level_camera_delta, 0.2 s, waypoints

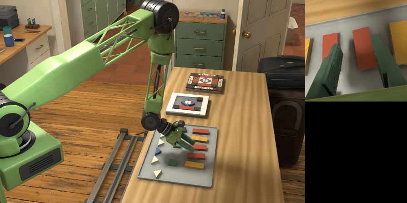R 178 1010 1364, 81 58 -11, -14 0 -99, 45. Base. Camera 1886, -1 49 87, 100 1 0

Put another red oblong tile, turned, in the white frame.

R499511492500500500500 B500500500
